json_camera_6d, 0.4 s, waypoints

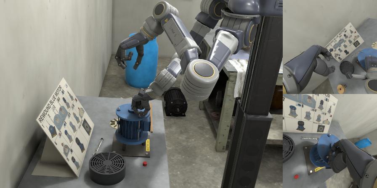R -7 95 1449, -6 90 43, -69 -35 63, 0, tips 14 42 104, 20 51 107, 7 44 67, -10 42 59, -21 41 54. L -43 -106 1215, -8 90 42, 98 15 -14, 26, tips 15 -27 124, 24 -67 125, 7 -67 125, -10 -40 66, -21 -39 59. Base. Camera 898, 5 -90 -43
{"right": {"position": [-0.007, 0.095, 1.449], "rotation": [-0.717, 0.256, -0.648, -0.694, -0.346, 0.632], "gripper": 0.000, "thumb": [0.014, 0.042, 0.104], "index": [0.020, 0.051, 0.107], "middle": [0.007, 0.044, 0.067], "ring": [-0.010, 0.042, 0.059], "little": [-0.021, 0.041, 0.054]}, "left": {"position": [-0.043, -0.106, 1.215], "rotation": [0.186, -0.403, 0.896, 0.980, 0.147, -0.138], "gripper": 0.026, "thumb": [0.015, -0.027, 0.124], "index": [0.024, -0.067, 0.125], "middle": [0.007, -0.067, 0.125], "ring": [-0.010, -0.040, 0.066], "little": [-0.021, -0.039, 0.059]}, "base": [0.000, 0.000, 0.000]}

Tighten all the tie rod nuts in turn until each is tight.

{"right": {"position": [-0.008, 0.095, 1.449], "rotation": [-0.717, 0.256, -0.648, -0.694, -0.346, 0.631], "gripper": 0.012, "thumb": [0.016, 0.026, 0.107], "index": [0.020, 0.069, 0.109], "middle": [0.007, 0.044, 0.074], "ring": [-0.010, 0.039, 0.063], "little": [-0.021, 0.039, 0.059]}, "left": {"position": [-0.043, -0.106, 1.215], "rotation": [0.188, -0.403, 0.896, 0.979, 0.147, -0.139], "gripper": 0.026, "thumb": [0.015, -0.027, 0.124], "index": [0.024, -0.067, 0.125], "middle": [0.007, -0.067, 0.125], "ring": [-0.010, -0.040, 0.066], "little": [-0.021, -0.039, 0.059]}, "base": [0.000, 0.000, 0.000]}
